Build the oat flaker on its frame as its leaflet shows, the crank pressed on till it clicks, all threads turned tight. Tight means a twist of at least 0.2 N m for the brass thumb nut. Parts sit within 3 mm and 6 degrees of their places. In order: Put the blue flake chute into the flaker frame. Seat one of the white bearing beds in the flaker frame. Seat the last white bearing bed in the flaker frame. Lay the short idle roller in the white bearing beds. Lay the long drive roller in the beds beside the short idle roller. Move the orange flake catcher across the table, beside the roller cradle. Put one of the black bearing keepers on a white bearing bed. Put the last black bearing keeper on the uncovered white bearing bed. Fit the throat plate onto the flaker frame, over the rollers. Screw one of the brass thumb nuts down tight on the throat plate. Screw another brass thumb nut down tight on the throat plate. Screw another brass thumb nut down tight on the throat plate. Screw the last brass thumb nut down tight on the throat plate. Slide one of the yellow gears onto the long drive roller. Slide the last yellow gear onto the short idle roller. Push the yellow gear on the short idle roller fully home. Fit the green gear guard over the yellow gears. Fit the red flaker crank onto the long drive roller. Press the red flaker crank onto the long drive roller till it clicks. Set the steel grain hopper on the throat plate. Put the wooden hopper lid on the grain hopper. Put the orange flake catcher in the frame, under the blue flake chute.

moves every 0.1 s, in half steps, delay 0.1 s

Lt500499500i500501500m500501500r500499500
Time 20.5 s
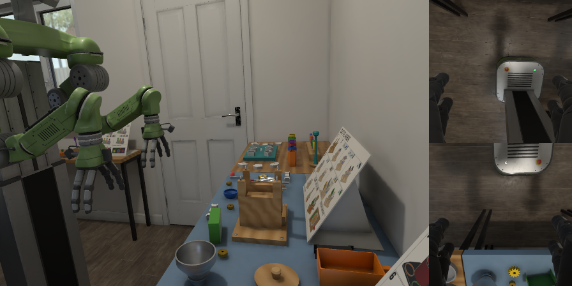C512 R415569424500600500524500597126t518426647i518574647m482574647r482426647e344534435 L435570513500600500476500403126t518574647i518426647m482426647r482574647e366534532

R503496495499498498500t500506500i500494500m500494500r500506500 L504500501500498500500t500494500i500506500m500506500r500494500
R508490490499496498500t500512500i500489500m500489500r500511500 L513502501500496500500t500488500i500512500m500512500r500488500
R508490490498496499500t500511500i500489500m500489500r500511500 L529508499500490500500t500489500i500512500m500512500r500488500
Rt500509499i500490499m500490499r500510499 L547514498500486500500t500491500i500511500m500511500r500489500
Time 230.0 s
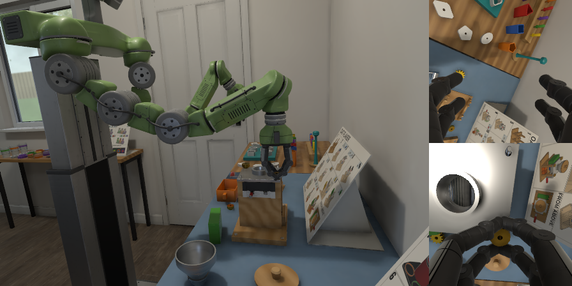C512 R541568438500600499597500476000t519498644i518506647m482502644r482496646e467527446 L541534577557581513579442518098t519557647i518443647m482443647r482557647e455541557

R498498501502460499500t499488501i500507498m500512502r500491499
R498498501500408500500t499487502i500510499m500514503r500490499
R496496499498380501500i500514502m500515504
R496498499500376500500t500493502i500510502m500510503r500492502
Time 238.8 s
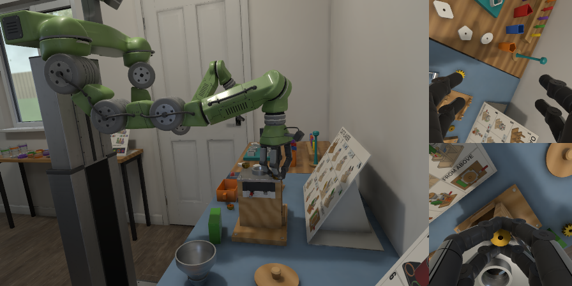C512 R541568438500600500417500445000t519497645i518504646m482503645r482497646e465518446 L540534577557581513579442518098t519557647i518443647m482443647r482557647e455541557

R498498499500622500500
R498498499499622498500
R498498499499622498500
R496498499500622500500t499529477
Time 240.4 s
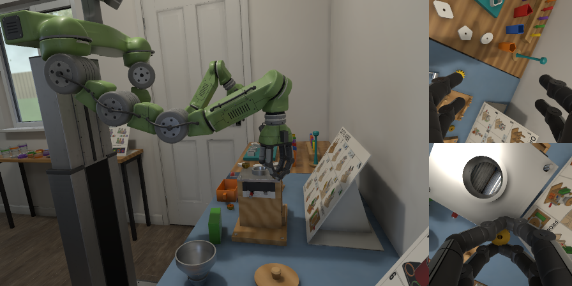C512 R541568438500600500597500523000t520501642i518507648m482502644r482494647e467527446 L540534577557581513579442518098t519557647i518443647m482443647r482557647e455541557

R496500499499622498500
R496500501500614500500t499527479i500450454r500549454
R498500501500576500500t499516488i500461469m500469476r500537470
R498500501500526500500t499493500i500491490m500497495r500508491
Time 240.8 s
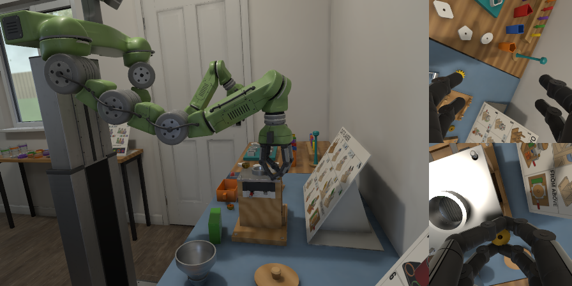C512 R541568438500600500581500441000t520502642i518507648m482502644r482494647e467528446 L540534577557581513579442518098t519557647i518443647m482443647r482557647e455541557

R496498501500464500500t499475505i500515498m500521502r500484499
R496498501500414500500t499475505i500518499m500523503r500481500
R496496501500390500500m500521504
R496498499500384500500
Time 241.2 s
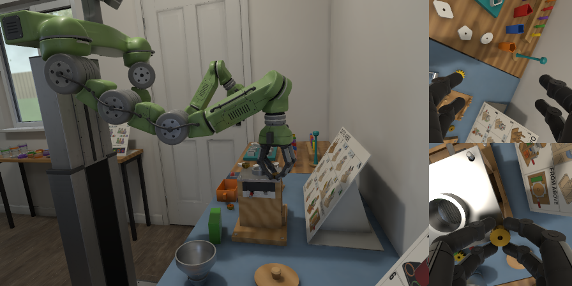C512 R541568438500600500589500455018t519482646i518516646m482515645r482484646e467528446 L540534577557581513579442518098t519557647i518443647m482443647r482557647e455541557

R496498499500384500500
R497498497500384500500m500501500r500499500
R497498497500384500500
R496498499500384500500
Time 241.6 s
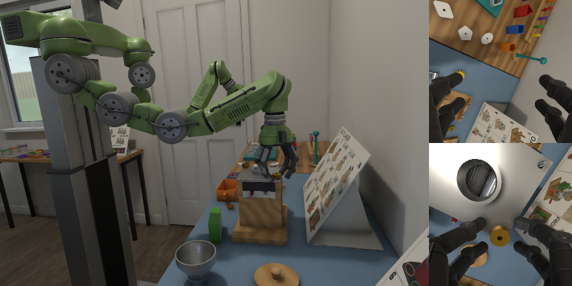C512 R541568438500600500594500535035t519475647i518525646m482526647r482475647e467527446 L540534577557581513579442518098t519557647i518443647m482443647r482557647e455541557

R496498499500384500500
R498498499500384500500
R502498499500384500500
R507498502500384500500
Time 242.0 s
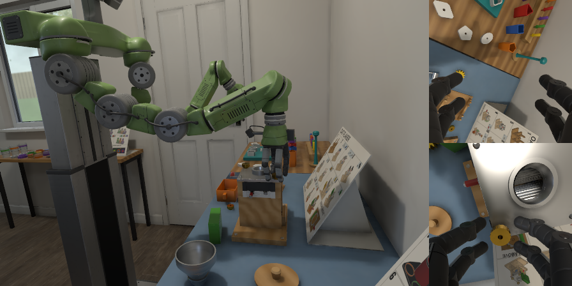C512 R541568438500600500537500593035t519475647i518525646m482525647r482475647e467526446 L540534577557581513579442518098t519557647i518443647m482443647r482557647e455541557

R510498506500384500500
R507498511500384500500t500503500i500498500m500497500r500503500
R502498516499386498500t500505500i500495500m500495500r500505500
R498498517499392498500r500505500
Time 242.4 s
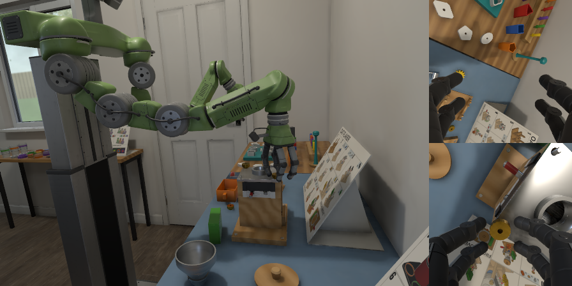C512 R543568439500600500456500590034t519475647i518525646m482525647r482475647e468522446 L540534577557581513579442518098t519557647i518443647m482443647r482557647e455541557

R497498511500430500500t500505500i500495500m500495500r500505500
Rt500504500i500495500m500495500r500505500
Rt500511497i500485495m500485495r500515495
Rt500524488i500466482m500467482r500533482
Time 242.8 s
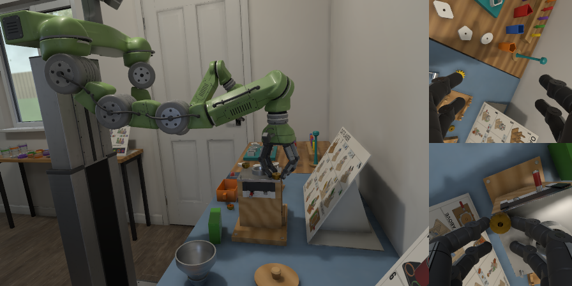C512 R544568442500600500417500556024t519481647i518520647m482519647r482481647e468520448 L540534577557581513579442518098t519557647i518443647m482443647r482557647e455541557

Rt500531482i500457472m500461474r500539474
Rt500525487i500464480m500478487r500522487
R496496499499506498500t500523490i500467484m500482491r500518491
R501496496499542498500t500521491i500469485m500484493r500516492
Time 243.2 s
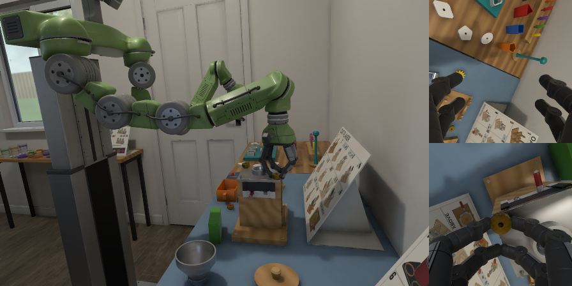C512 R544568442500600500417500556019t519484646i518518646m482505640r482495640e468520448 L541534577557581513579442518098t519557647i518443647m482443647r482557647e455541557

R504496491500580500500t500520492i500471487m500485494r500515493
R505498486500602500500t500518493i500474489m500488495r500512495
R504498484500606500500t500515494i500479492m500492497r500508497
R500498484500606500500t500511496i500484495m500497499r500504499
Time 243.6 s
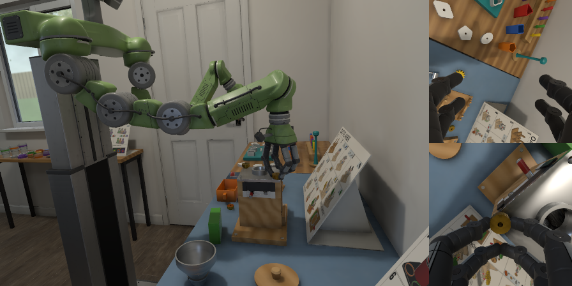C512 R545568440500600500452501588019t519483646i518518646m482505642r482494642e469521447 L540534577557581513579442518098t519557647i518443647m482443647r482557647e455541557

R497498482502606499500t500509497i500487496m500501500r500501500
R493498483502606499500t500507498i500490497m500503501r500498501
R492498484500606500500t500505498i500492497m500505501r500496501
R488498487500606500500t500504499i500494499m500505502r500495502
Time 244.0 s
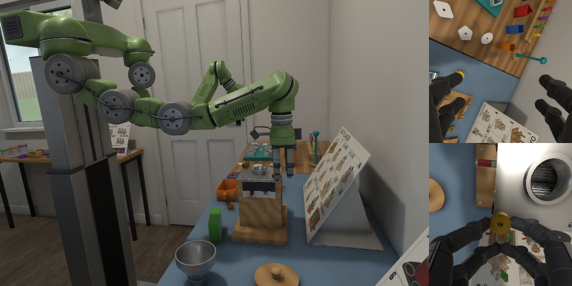C512 R545568437500600500526500597021t519482647i518519647m482508643r482493643e470521445 L540534577557581513579442518098t519557647i518443647m482443647r482557647e455541557

R486498487500606500500i500495499m500505502r500495502
R485498490500606500500t500506498i500494498m500502501r500498501
R483498492500606500500i500493498
R480500495500606500500t500505498i500494498m500501500r500499500
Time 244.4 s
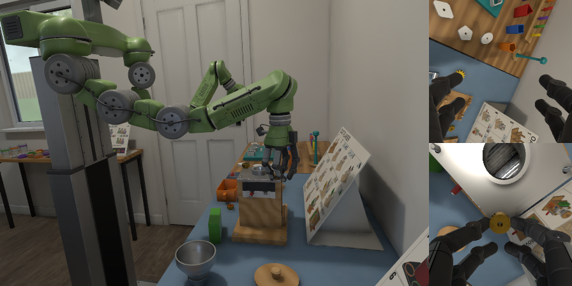C512 R543568434500600500585500552022t518481647i518519647m482512645r482488645e469524444 L540534577557581513579442518098t519557647i518443647m482443647r482557647e455541557

R479500499500606500500i500495498
R480498503500606500500
R482498503500592500500m500499500r500501500
R494498500500526500500t500502500i500498500m500499500r500501500
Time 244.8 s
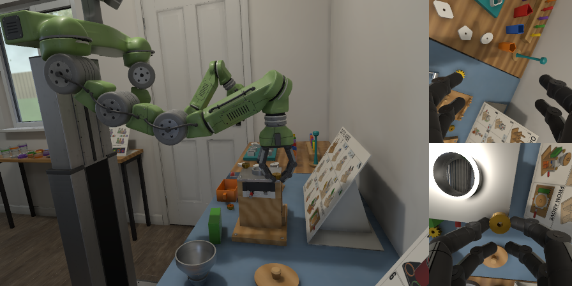C512 R540568434500600500598500479022t518481647i518519647m482513645r482487645e466528444 L540534577557581513579442518098t519557647i518443647m482443647r482557647e455541557

R505498497500454500500t500499500i500500501m500501500r500499500
R510498497500414500500t500498500i500501500
R512498499500406500500t500498500i500502500m500503500r500497500
R511498501500406500500t500498500i500503499m500503500r500497500
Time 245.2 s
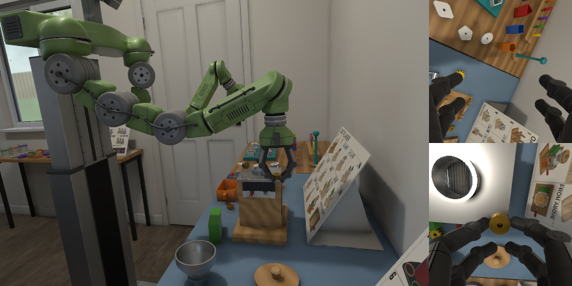C512 R541568434500600500600500493025t518480647i518520647m482513645r482487645e467527444 L540534577557581513579442518098t519557647i518443647m482443647r482557647e455541557

R509498504500406500500t500495500i500505500m500507501r500492501
R508498506500408500500t500497500i500503500m500507501r500492501
R508498506500414500500m500507501r500493501
R503498503499444498500
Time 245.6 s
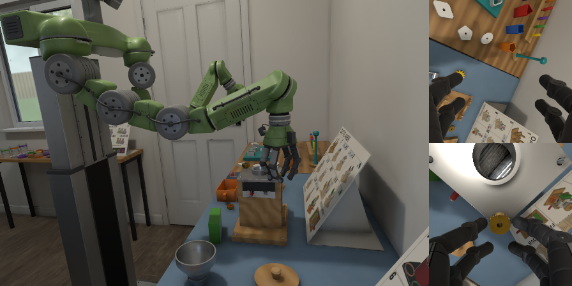C512 R544568435500600500582500557032t518475647i518524647m482519646r482481646e469523444 L540534577557581513579442518098t519557647i518443647m482443647r482557647e455541557

Rr500497501
Rr500498500
R496498499500500500500
hold
hold
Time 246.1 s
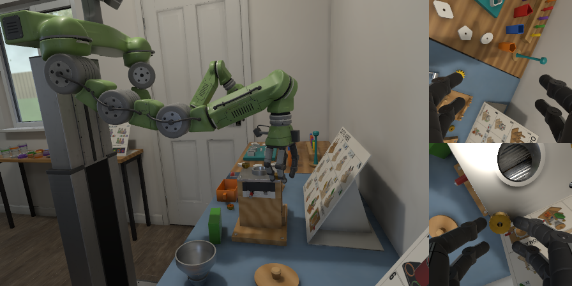C512 R544568435500600500566500575033t518475647i518524647m482523646r482476646e469523444 L540534577557581513579442518098t519557647i518443647m482443647r482557647e455541557

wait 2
Rt500504499i500497499m500498500r500502500
Rt500506499i500494499m500496500r500504500
Ri500495500
Rt500505500i500496500m500496500r500504500
Rt500499500i500500501m500497500r500504500
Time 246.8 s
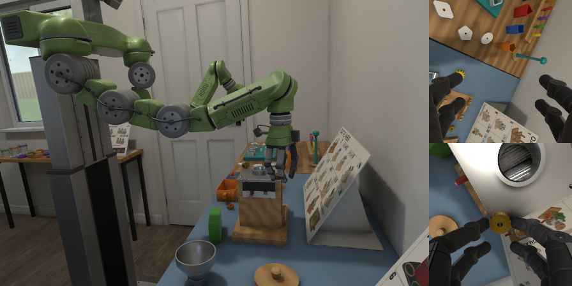C512 R544568435500600500566500575024t518480646i518520646m482520646r482479646e469522444 L540534577557581513579442518098t519557647i518443647m482443647r482557647e455541557

Rt500512496i500482493m500483494r500517494
Rt501525488i500465481m500467482r500533482
Rt501533481i500455470m500460472r500540472
Rm500471480r500529480
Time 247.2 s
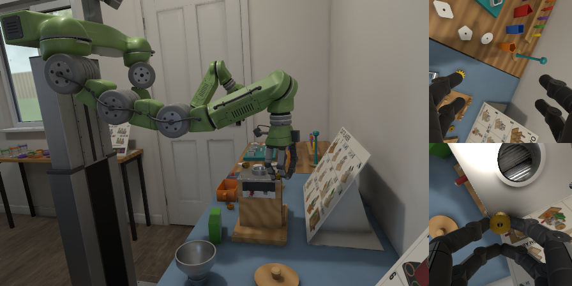C512 R544568435500600500566500575019t519482646i518517646m482505641r482495641e469523444 L540534577557581513579442518098t519557647i518443647m482443647r482557647e455541557

Rt499534481i500455470m500470480r500530480
R496496501500502500500t499533481i500454470m500470480
R496496499500508500500i500454469m500470479
R496496499500516500500
R493496498502530499500
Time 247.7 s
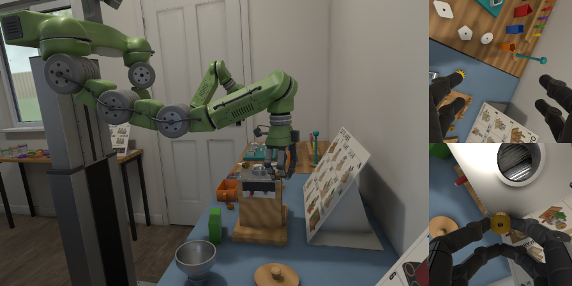C512 R544568435500600499568500574018t518483645i518517646m482504641r482495641e469523444 L540534577557581513579442518098t519557647i518443647m482443647r482557647e455541557

R491496496502542499500
R491496496500548500500
R491496496500548500500
R491496496500548500500
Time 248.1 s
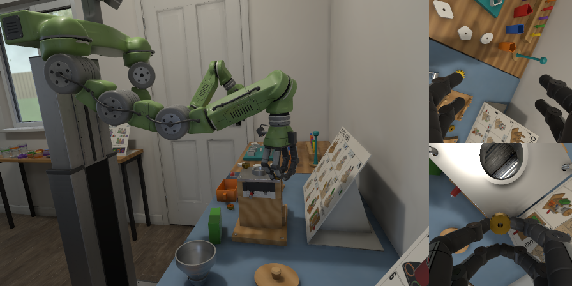C512 R543568434500600500585500553018t517483645i518517645m482504641r482495641e468524444 L540534577557581513579442518098t519557647i518443647m482443647r482557647e455541557

R489496497500550500500
R489496497500550500500
R489496499500550500500
R489496499500550500500
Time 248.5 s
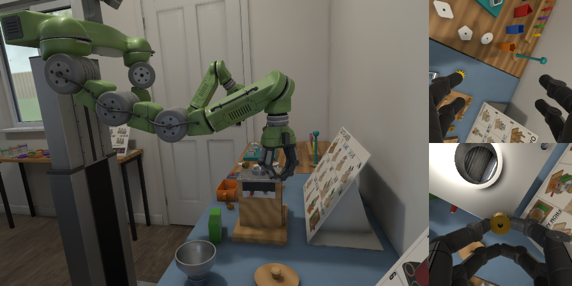C512 R542568434500600500598500521018t517483645i518517645m482504641r482495641e467526444 L540534577557581513579442518098t519557647i518443647m482443647r482557647e455541557

R489496499500546500500
R492496500502530499500
hold
hold
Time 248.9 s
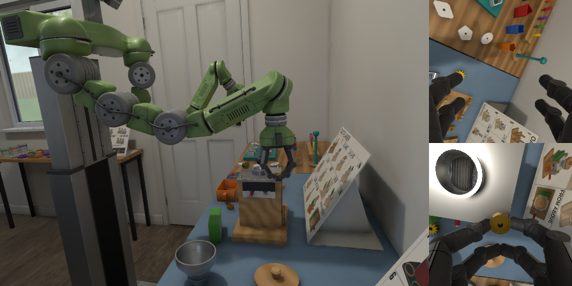C512 R541568434500600500600500492018t516483645i518517645m482504641r482495641e467527444 L540534577557581513579442518098t519557647i518443647m482443647r482557647e455541557

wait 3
R496494499
hold
hold
R492494500500526500500
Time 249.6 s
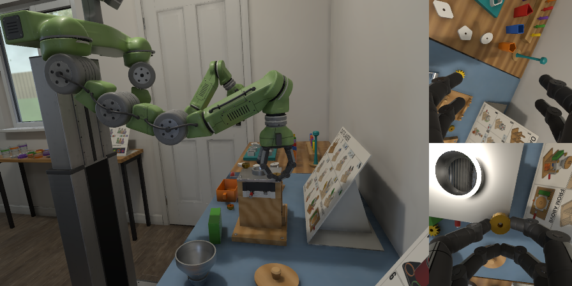C512 R540568434500600500600500492018t516483645i518517645m482504641r482495641e467527444 L541534577557581513579442518098t519557647i518443647m482443647r482557647e455541557

R488494501500546500500t503533481i499454469r500531478
R490494501500536500500i499454469
R494496500500516500500i498454469
Ri498454469
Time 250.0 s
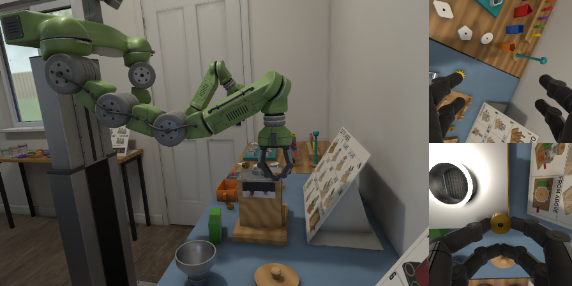C512 R540568434500600500596500472019t517483645i518518646m482504641r482495641e466528444 L541534577557581513579442518098t519557647i518443647m482443647r482557647e455541557

Rt501533481i498454469
R496496501500506500500i498454469
R492496502500526500500i498454469
R490496503499544498500i498454469
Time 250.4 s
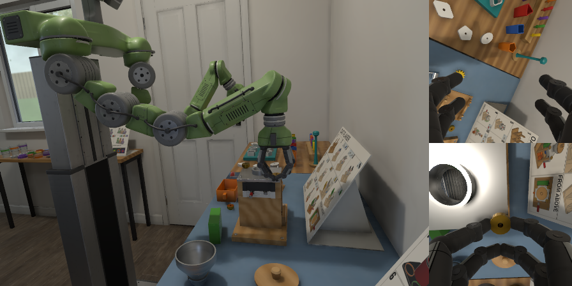C512 R539568434500600499595500469019t517483645i518518646m482504641r482495641e466528444 L540534577557581513579442518098t519557647i518443647m482443647r482557647e455541557

R490496501501536498500i498454469
R493496498500516500500i498454469
Rt501531482i498454468
Ri498454468
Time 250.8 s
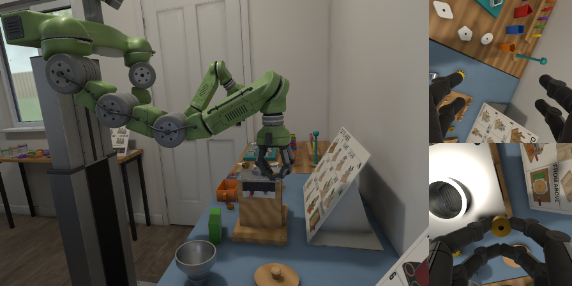C512 R539568435500600500588500452017t518484645i518517646m482504641r482495641e465529444 L541535578557581513579442518098t519557647i518443647m482443647r482557647e455541557

Rt500524488i498463479m500476485r500524485
Rt500509497i499486495m500491496r500509496
Rt499500500i500500501m500500501r500500501
Rt500499500i500501500m500501500r500499500
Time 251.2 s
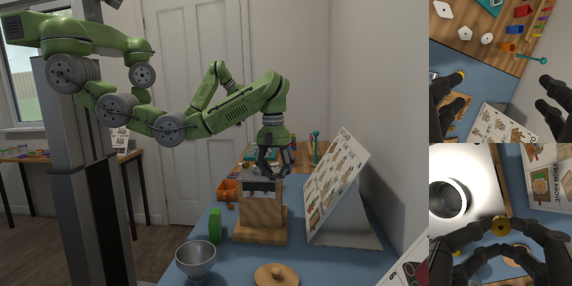C512 R539568435500600500587500451019t518483646i518518646m482505642r482494642e466529444 L541535577557581513579442518098t519557647i518443647m482443647r482557647e455541557

Rt500499499i500501499m500501499r500499499
Rt500499499i500501499m500501499r500499499
Rt500496500i500503500m500507501r500493501
Rt500494500i500504500m500512503r500489503
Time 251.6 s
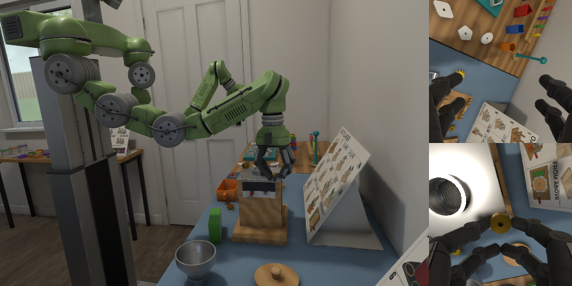C512 R539568434500600500587500451025t518481645i518521646m482507642r482492642e465529444 L540534577557581513579442518098t519557647i518443647m482443647r482557647e455541557

Rt500494501i500503500m500513504r500488504
Rt500498501i500501500m500510503r500490503
R496496499t500499501i500501500m500507502r500493502
R496488499m500505501r500495501
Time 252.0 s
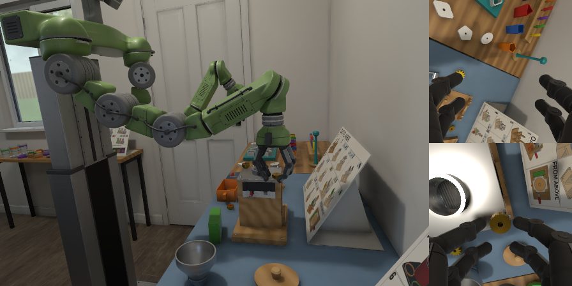C512 R539568434500600499587500451033t518475646i518524646m482521645r482479645e465529444 L540534577557581513579442518098t519557647i518443647m482443647r482557647e455541557

R496480499
R496466501
R496454501
R496456499
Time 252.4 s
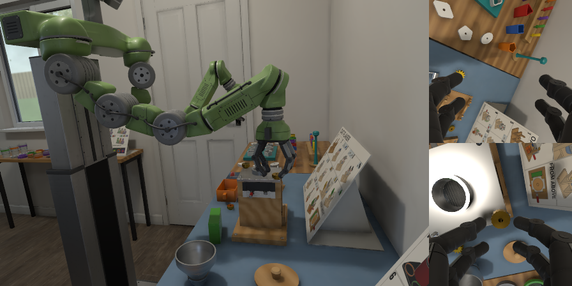C512 R539563434500600499587500451034t518475647i518525646m482524646r482476646e466527444 L540534577557581513579442518098t519557647i518443647m482443647r482557647e455541557

R496470499
R496484499
hold
hold
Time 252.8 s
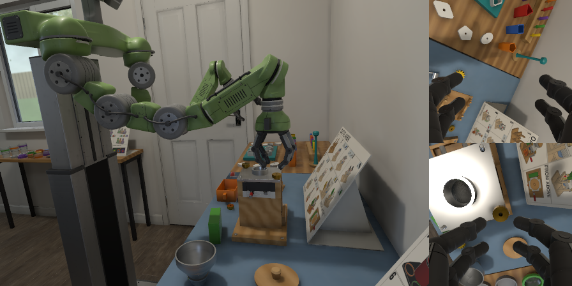C512 R539558434500600499587500451034t518475647i518525646m482524646r482476646e467523444 L540534577557581513579442518098t519557647i518443647m482443647r482557647e455541557

hold
hold
hold
R495500497
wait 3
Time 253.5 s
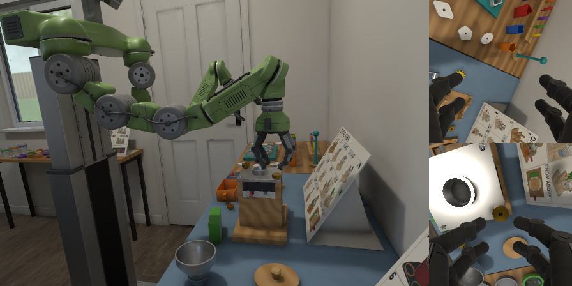C512 R538558434500600499587500451034t518475647i518525646m482524646r482476646e467523444 L540534577557581513579442518098t519557647i518443647m482443647r482557647e455541557

R487498489500492500500t500505500i500496500m500496500r500504500
R475496476500484500500
R457496454502468499500t500502500i500499500m500499500r500501500
R441496433502454499500t500509497i500487496m500488496r500512496
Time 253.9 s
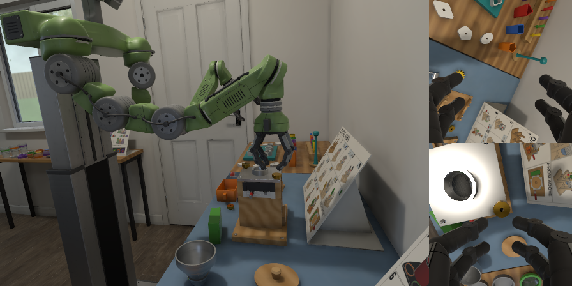C512 R537558432500600499590500456028t518478647i518522646m482522646r482478646e465523443 L541535577557581513579442518098t519557647i518443647m482443647r482557647e455541557

R432496421500446500500t500501500i500498500m500499500r500501500
R433496425498448501500t500508498i500490497m500490497r500510497
R450496443499460502500t500497501i500504502m500504502r500496502
R468498463501474502500t500497501
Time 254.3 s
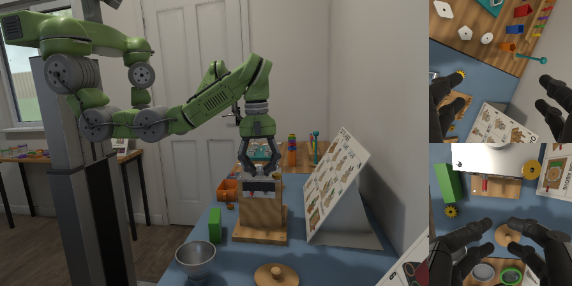C512 R524557418501600500599499489017t518483646i518516645m482516645r482484645e454523437 L540534577557581513579442518098t519557647i518443647m482443647r482557647e455541557

R485498481501486502500i500506502
hold
hold
hold
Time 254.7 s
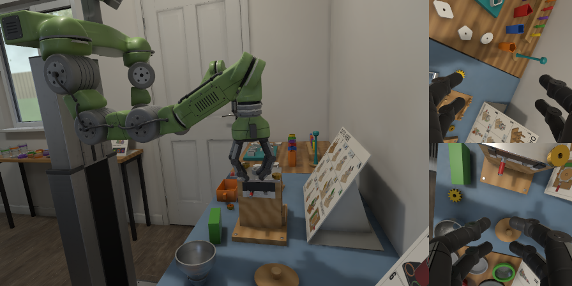C512 R520557413500600500600500502023t518480647i518519646m482519646r482481646e451522435 L540534577557581513579442518098t519557647i518443647m482443647r482557647e455541557

hold
B501505504
B502513510
B503523518
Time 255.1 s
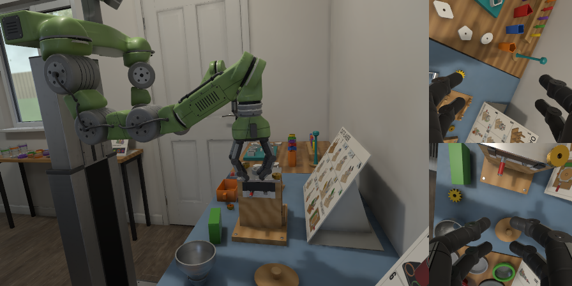C512 R521557413500600500600500502024t518480647i518520646m482520646r482481646e452522436 L540534578557581513579442518098t519557647i518443647m482443647r482557647e455541558

B504531526
B505540533
B506548539
B507554544
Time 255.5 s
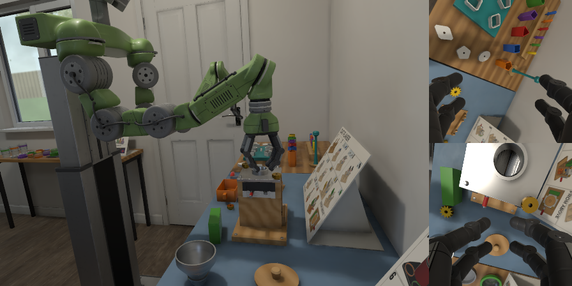C512 R531557434500600501600500509024t518480647i518520646m482520646r482481646e461522452 L540534599556581517578442524098t519557647i518443647m482443647r482557647e456541574

B507558548
B507562551
B507565553
B507565553
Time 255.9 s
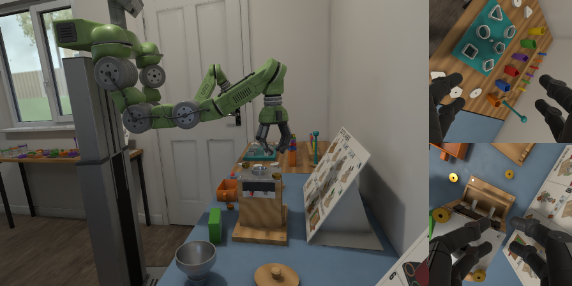C512 R548557476500600500597500522024t518480647i518520646m482520646r482481646e476522484 L534534641553581524574442534098t519557647i518443647m482443647r482557647e454541604

B507564552
B506562551
B506558548
B506553543
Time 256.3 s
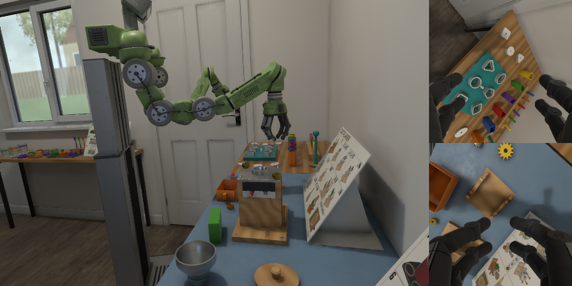C512 R560557527500600500593500537024t518480647i518520646m482520646r482481646e488522523 L521535688549581532568442545098t519557647i518443647m482443647r482557647e448541638

B506546537
L500496492502500499500 B505538532
L500496492 B504530525
B503521517
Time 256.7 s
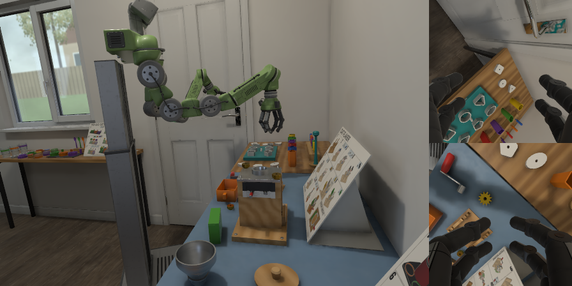C512 R563557565500600500588500547024t518480647i518520646m482520646r482481646e492522552 L507535720545581537562442552098t519557647i518443647m482443647r482557647e440541663

B502511509
hold
hold
hold
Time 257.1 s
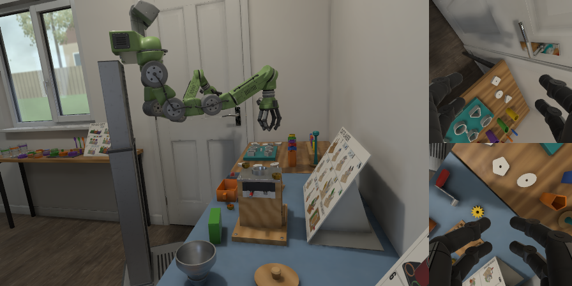C512 R564557576500600500587500550024t518480647i518520646m482520646r482481646e493522561 L502535729544581539560442554098t519557647i518443647m482443647r482557647e437541669

hold
hold
hold
hold
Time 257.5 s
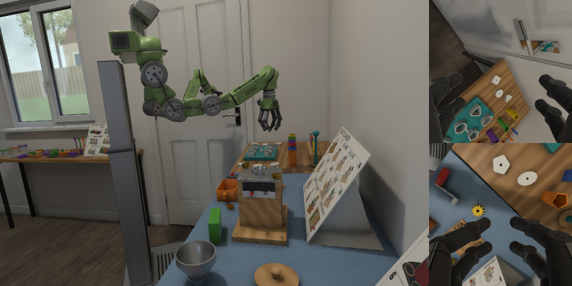C512 R564557574500600500587500550024t518480647i518520646m482520646r482481646e493522561 L502534728544581539560441554098t519557647i518443647m482443647r482557647e437541669

hold
hold
R496504485500494500500
R493510473500486500500e493500487 Le502502501
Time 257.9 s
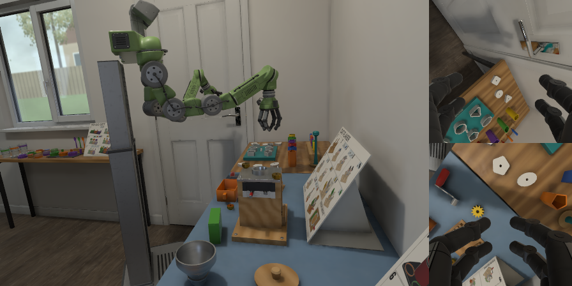C512 R564557575500600500587500550024t518480647i518520646m482520646r482481646e493522561 L502534728544581539560441554098t519557647i518443647m482443647r482557647e437541670

R489520449500472500500
R485530427500460500500
R481540404500448500500
R477544390500440500500
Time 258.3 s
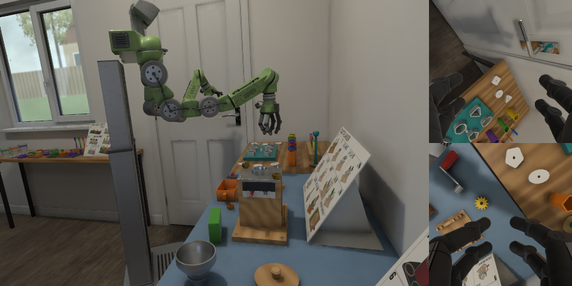C512 R562561565500600500576500565024t518480647i518520646m482520646r482481646e490524556 L502534729544581539560441554098t519557647i518443647m482443647r482557647e437541670

R478548384500436500500
R478548384500434500500
R478548384500434500500
R478550384498436501500
